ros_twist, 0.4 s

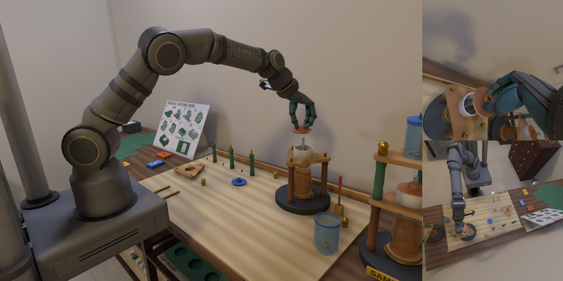R 614 -195 278, -1 0 -100, 87 -49 -1, 14, tips 13 25 104, 18 53 105, 3 51 105. Base. Camera -94 -618 492, 60 74 -30, 76 -65 -8

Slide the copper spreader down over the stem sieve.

twist: {linear: {x: 0.002, y: -0.001, z: -0.003}, angular: {x: 0.00, y: 0.01, z: 0.01}}
gripper: {position: 0.001}
thumb: {thumb_x: 0.000, thumb_y: 0.000, thumb_z: 0.000}
index: {index_x: 0.000, index_y: 0.000, index_z: 0.000}
middle: {middle_x: 0.000, middle_y: 0.000, middle_z: 0.000}
cmd_vel: {linear: {x: 0.000, y: 0.000}, angular: {z: 0.000}}
